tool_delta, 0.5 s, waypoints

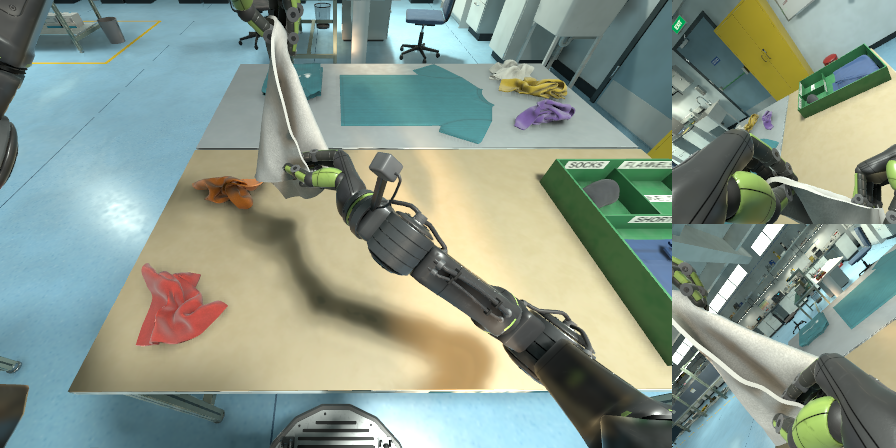R -73 293 369, -95 9 30, 30 1 95, 0, tips 14 43 122, 16 59 125, 4 58 124, -12 53 121, -28 55 109. L -76 136 426, 20 98 6, -92 20 -34, 0, tips 17 -50 121, 23 -59 127, 3 -53 124, -13 -50 122, -27 -52 109. Base. Head 0 50. Camera 1441, 0 77 64, 100 0 0

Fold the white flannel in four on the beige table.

R500500500500500500499t506530483i503480491m500491496r500500500l500500500 L500500500500500500501t503474484i496523490m502508496r500500500l500500500 B500500500
